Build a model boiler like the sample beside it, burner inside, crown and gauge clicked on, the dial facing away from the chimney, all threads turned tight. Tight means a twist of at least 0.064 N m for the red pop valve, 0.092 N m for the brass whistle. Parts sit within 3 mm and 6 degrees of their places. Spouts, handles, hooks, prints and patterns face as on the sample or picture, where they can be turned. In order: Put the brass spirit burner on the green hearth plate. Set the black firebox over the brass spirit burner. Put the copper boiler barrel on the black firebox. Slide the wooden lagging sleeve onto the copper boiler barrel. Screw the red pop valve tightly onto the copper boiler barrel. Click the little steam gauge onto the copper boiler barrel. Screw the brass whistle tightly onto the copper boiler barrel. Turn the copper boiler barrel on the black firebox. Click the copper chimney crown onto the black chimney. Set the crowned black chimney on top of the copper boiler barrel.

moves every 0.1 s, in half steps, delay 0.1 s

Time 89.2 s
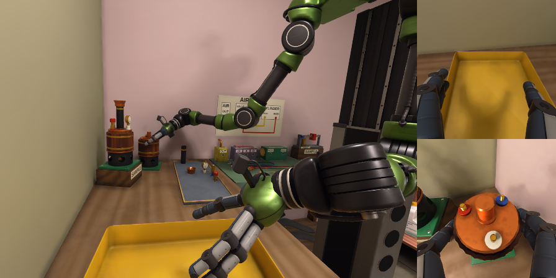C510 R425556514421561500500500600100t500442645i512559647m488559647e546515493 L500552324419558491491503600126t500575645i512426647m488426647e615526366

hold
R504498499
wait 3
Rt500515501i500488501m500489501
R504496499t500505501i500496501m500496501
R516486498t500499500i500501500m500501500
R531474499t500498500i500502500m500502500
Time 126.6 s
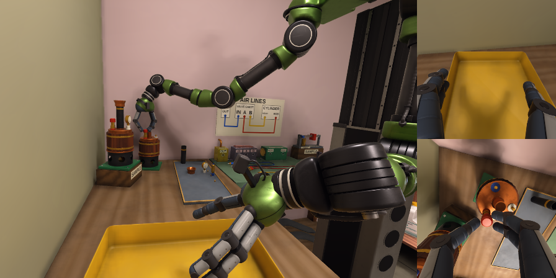C510 R422537506501600502568498574020t500480645i512517646m488518647e515488495 L501552324419557491491503600126t500575645i512426647m488426647e615526366

R503500497496394501500i500495500m500495500
R504508499496440501500i500494500m500494500
R504510499t500503499i500498499m500498499
R504508499t500507498i500496498m500495498
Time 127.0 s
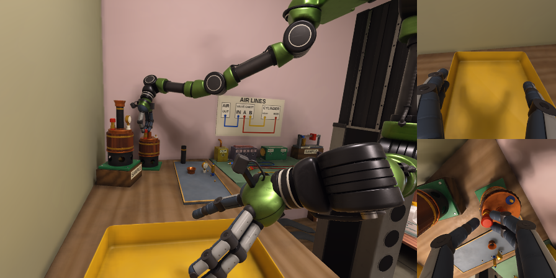C510 R422538506500600501520499598017t500479646i512513647m488513647e508477497 L500553324419558491491503600126t500575645i512426647m488426647e615526366

Rt500511496i500493497m500493497
Rt500511496i500492497m500492497
Rt500511496i500491497m500492497
hold
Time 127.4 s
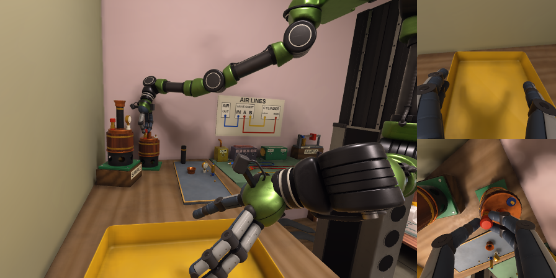C510 R422539506500600500517500599011t500483645i512512646m488511646e507475498 L500553324419557491491503600126t500575645i512426647m488426647e615526366

R503498497500516500500m500492497
R503498497502558500500
R503498495500600500500
R503498495500626502500
R503496495499636502500
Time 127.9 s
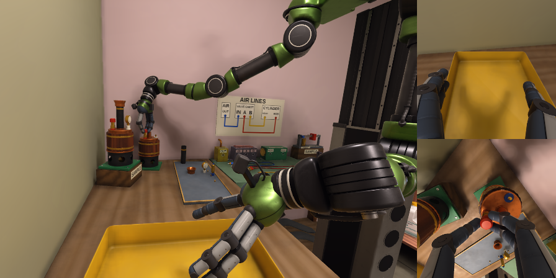C510 R422539506501600501550499587011t500483645i512512646m488511646e514488495 L500553324419558491491503600126t500575645i512426647m488426647e615526366

R501498496499638502500
R501496496499622504500t500506498i500495498m500495498
R499490496501580504500t500501500i500499500m500499500
R499484496501522504500t500499500i500501500m500501500
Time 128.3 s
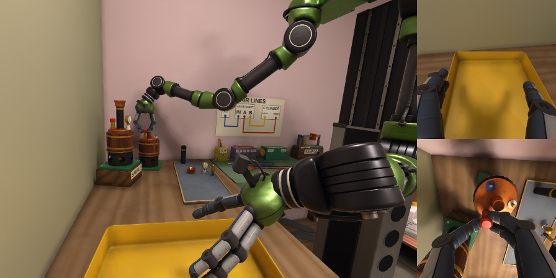C510 R422539506501600500593499536011t500483645i512512646m488511646e520496491 L500552324419558491491503600126t500575645i512426647m488426647e615526366

R499484496502454501500t500498500i500503500m500503500
R499486496500402500500t500496499i500503499m500503499
R501490496500372500500t500496500i500503499m500504500
R503494497498362500500t500503501i500499500m500501500
